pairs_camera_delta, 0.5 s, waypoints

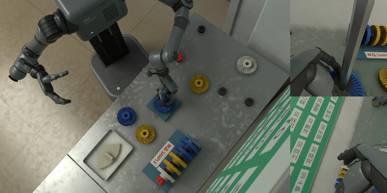R -331 -38 1258, 98 5 -20, -4 100 5, 96, tips 17 -13 122, 29 106 123, 6 107 125, -18 107 121. L 97 18 1525, -26 75 61, -89 -44 16, 23, tips 18 -18 124, 26 -70 125, 6 -45 64, -14 -43 56. Base. Camera 1534, -12 -29 -95

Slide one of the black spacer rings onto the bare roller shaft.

R: position x=+0 y=+0 z=+0 | L: position x=-1 y=-1 z=+0 rotation rx=+0.0 ry=+0.0 rz=+0.1 grip=+1 thumb thumb_x=+0 thumb_y=+1 thumb_z=+0 index index_x=+0 index_y=-1 index_z=+0 middle middle_x=+0 middle_y=+0 middle_z=+0 ring ring_x=+0 ring_y=+1 ring_z=+1 | base forward=+0 left=+0 turn_left=+0.0
